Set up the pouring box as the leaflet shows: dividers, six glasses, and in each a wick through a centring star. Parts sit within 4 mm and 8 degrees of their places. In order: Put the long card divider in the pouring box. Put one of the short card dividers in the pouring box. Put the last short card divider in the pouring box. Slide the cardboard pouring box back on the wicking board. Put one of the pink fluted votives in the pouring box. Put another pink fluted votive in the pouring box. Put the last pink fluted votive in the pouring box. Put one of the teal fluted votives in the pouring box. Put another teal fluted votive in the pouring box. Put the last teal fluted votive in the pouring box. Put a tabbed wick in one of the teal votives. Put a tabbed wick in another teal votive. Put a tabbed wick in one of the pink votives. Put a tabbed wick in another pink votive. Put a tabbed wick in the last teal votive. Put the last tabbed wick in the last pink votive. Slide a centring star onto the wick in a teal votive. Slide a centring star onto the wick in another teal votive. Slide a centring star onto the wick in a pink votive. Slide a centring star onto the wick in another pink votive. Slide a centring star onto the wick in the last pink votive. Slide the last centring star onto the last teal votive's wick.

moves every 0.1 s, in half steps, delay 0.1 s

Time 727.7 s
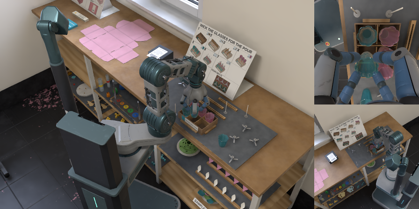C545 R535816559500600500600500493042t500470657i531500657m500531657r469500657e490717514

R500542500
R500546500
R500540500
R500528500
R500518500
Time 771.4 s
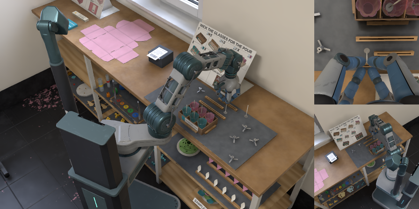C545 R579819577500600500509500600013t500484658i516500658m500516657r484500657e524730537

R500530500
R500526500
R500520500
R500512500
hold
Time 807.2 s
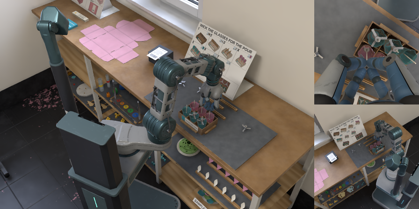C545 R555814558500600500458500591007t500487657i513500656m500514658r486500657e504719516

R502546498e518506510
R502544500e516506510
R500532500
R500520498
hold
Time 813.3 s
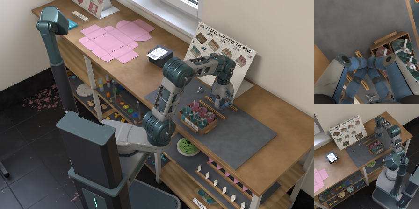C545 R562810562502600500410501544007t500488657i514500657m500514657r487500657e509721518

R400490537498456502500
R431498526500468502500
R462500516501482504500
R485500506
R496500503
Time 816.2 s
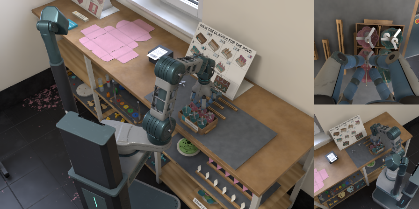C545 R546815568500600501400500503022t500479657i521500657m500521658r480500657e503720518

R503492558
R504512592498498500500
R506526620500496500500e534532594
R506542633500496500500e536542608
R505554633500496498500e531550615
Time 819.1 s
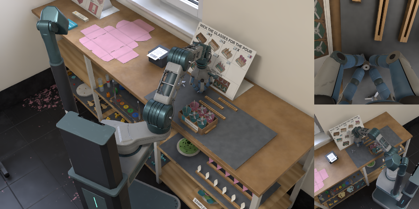C545 R549838622500600500400500498020t500480657i520500657m500520658r480500657e517741565

Rt500505500i496500500m500495500r504500500
Rt500505500i496500500m500494500r504500500
Rt500505500i496500500m500494500r504500500
Rt500499500i496500500m500499499r505500500
Rt500502499i499500499m500497498r501500499
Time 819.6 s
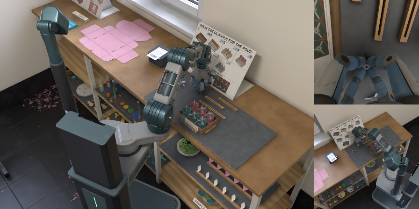C545 R549837622500600500400500498011t500485658i515500658m500515659r485500658e517741565

Rt500506497i494500496m500491495r507500496
Rt500510495i488500493m500485493r512500493
Rt500511494i485500492m500483491r515500491
R500494500t500510495i486500493r514500492
R500484500i487500493
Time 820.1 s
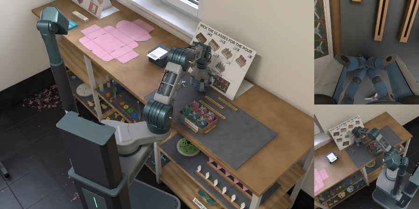C545 R549837621500600500400500498007t500487657i514500656m500513658r487500657e516741565

R497466492500506500500
R493444477500516500500
R486430447500534500500
R478424418500556500500
R471422397500570500500
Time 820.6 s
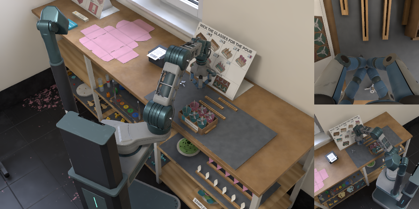C545 R546823612501600500402501522007t500487657i514500656m500513658r487500657e512731553

R467424388500576502500
R467436386498576502500
R469454387498576502500
R472474405498564502500
R480492432498546502500
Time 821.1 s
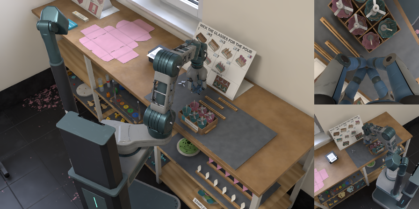C545 R538808583501600501436500577007t500487657i514500656m500513658r487500657e500719526

R488502463496526503500
R496504486
hold
hold
R500500500500500500500
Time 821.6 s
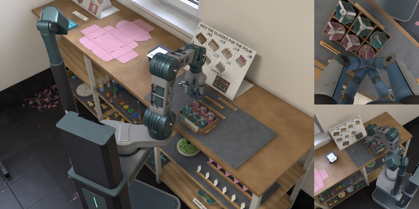C545 R537809578500600500445500584007t500487657i514500656m500513658r487500657e499718522

hold
R500500500500502500500
R500502500500508500500
R500504502500516500500
R500514500500520500500
R500524500500520500500e508506503
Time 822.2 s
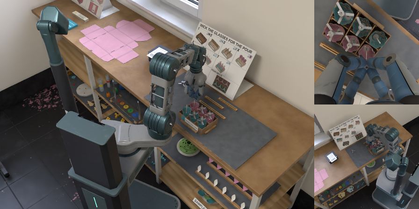C545 R537809579500600500452500588007t500487657i514500656m500513658r487500657e499718523

R500536500500514500500
R502544500
R500546500
R500542500
R500532500
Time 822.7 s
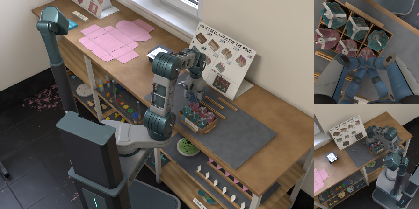C545 R537820579500600500459500591007t500487657i514500656m500513658r487500657e502720526

R500520500
R500510500
hold
hold
Rt500507497i490500495m500488494r510500495
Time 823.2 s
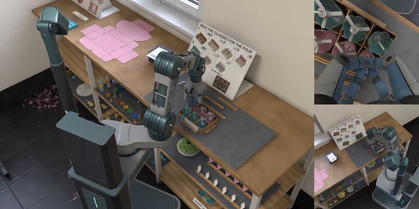C545 R537824579500600500459500591008t500486657i514500656m500513658r487500657e503720528

R500502500t500503499i497500498m500496498r503500498
Rt500499500i501500500m500501500r499500500
R500496500t500497500i503500500m500503500r497500500
R500478500t500495500i505500500m500505500r495500500
R500458502
R498440510500498500500i502500500m500504500
R494434525500496500500t500499500i501500501
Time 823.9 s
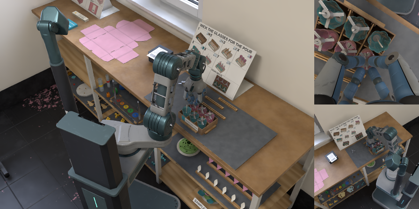C545 R537818579500600500459500591018t500481657i519500657m500518658r481500657e501719525

R486458559500490500500t500499500i501500501
R481492590498484500500r499500501
R475524617498478500500i501500500
R470540628500476500500
R469552632502476500500
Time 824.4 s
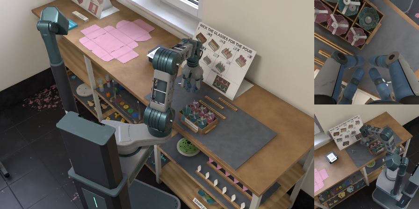C545 R533813600500600499447501585021t500480657i520500657m500520658r480500658e503723543

R471560632502478500500
R472560627502478500500
R473554617502478500500
R479542590502484500500
R486528559502490498500
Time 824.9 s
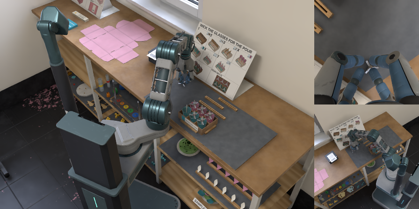C545 R525828632499600499431500573021t500480657i520500657m500520658r480500658e503735572

R496512527
hold
hold
R500500500
hold
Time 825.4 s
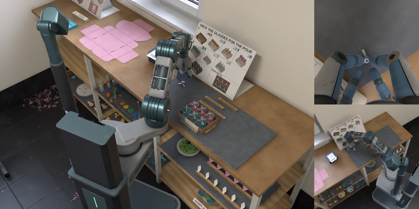C545 R525830637500600500429501571021t500480657i520500657m500520658r480500658e503737575

R498504500
R498510500
R500520500
R500530500
R500532500
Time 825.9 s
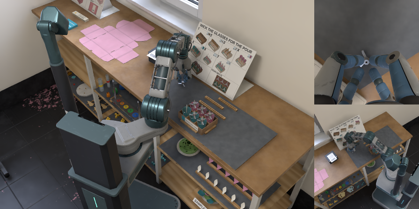C545 R524834637500600500429501571021t500480657i520500657m500520658r480500658e503738576

R500524500e506514501
R500514500
hold
hold
hold
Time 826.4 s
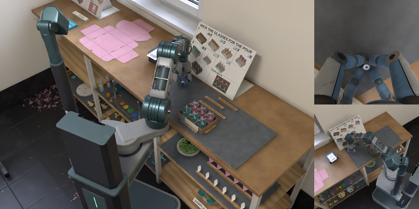C545 R524838638500600500429501571021t500480657i520500657m500520658r480500658e504740576

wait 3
Rt500505500i495500500m500494500r506500500
hold
Rt500505500i495500500m500494500r506500500
Rt500505500i495500500m500494500r506500500
Rt500501500i495500500m500499500r504500500
